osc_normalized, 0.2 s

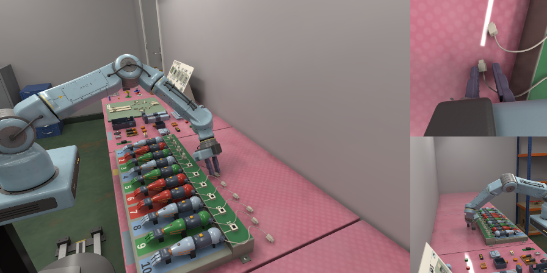R 671 -144 -11, 5 -56 -83, -90 -38 20, 23. Base. Camera 360 -822 492, 33 84 -44, 92 -38 -3

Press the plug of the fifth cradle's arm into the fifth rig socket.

[0.000, 0.000, 0.000, 0.000, 0.000, 0.000, 1.00, 0.000, 0.000, 0.000]
